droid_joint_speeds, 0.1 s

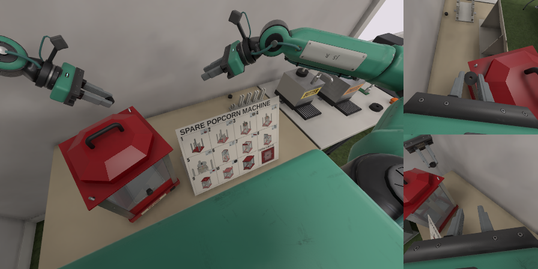R joints 90 77 -83 125 -78 41 -11, 544 -237 370, 47 67 -57, 82 -58 0, 30. L joints 100 44 -97 99 -52 59 -52, 585 84 338, -8 -66 -75, -99 12 -1, 26. Torso joints 633. Base. Head -24 54. Camera 121 -31 675, 54 -24 -81, -41 -91 0

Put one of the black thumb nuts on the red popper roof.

[0.00, 0.01, 0.00, 0.01, 0.00, 0.00, 0.00, 0.73, -0.02, -0.06, 0.01, 0.04, -0.01, 0.02, -0.05, 1.00, 0.001, 0.000, 0.000, 0.00, 0.00, 0.00]
